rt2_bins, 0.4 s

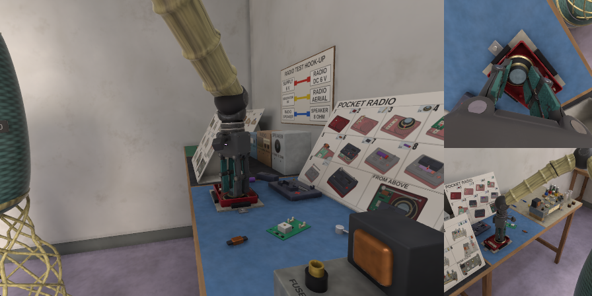R 722 142 46, 0 0 -100, -72 69 0, 35. Camera 755 -439 239, -11 98 -15, 99 10 -5

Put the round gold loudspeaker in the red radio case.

0 128 129 128 128 128 128 149
